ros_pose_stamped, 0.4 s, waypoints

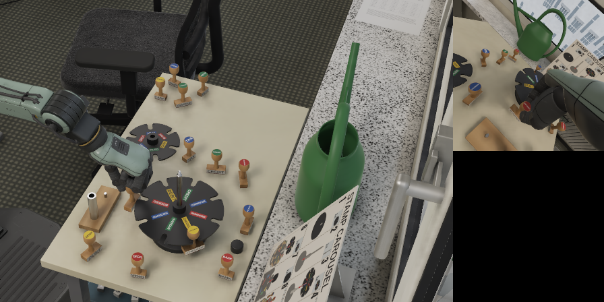R 492 64 834, 0 0 -100, 91 41 0, 10, tips 20 35 148, 21 75 150, 8 54 76, -13 51 67. Camera 1156 -827 2032, -31 64 -70, 88 47 4
pose: {position: {x: 0.4919, y: 0.0644, z: 0.8337}, orientation: {x: -0.541, y: -0.841, z: 0.000, w: 0.001}}
gripper: {position: 0.0103}
thumb: {thumb_x: 0.0199, thumb_y: 0.0351, thumb_z: 0.1482}
index: {index_x: 0.0209, index_y: 0.0746, index_z: 0.1498}
middle: {middle_x: 0.0085, middle_y: 0.0544, middle_z: 0.0760}
ring: {ring_x: -0.0134, ring_y: 0.0512, ring_z: 0.0670}

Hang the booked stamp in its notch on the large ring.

pose: {position: {x: 0.5189, y: 0.0666, z: 0.8302}, orientation: {x: -0.536, y: -0.844, z: -0.002, w: 0.001}}
gripper: {position: 0.0000}
thumb: {thumb_x: 0.0202, thumb_y: 0.0451, thumb_z: 0.1455}
index: {index_x: 0.0218, index_y: 0.0658, index_z: 0.1472}
middle: {middle_x: 0.0084, middle_y: 0.0540, middle_z: 0.0762}
ring: {ring_x: -0.0134, ring_y: 0.0513, ring_z: 0.0669}
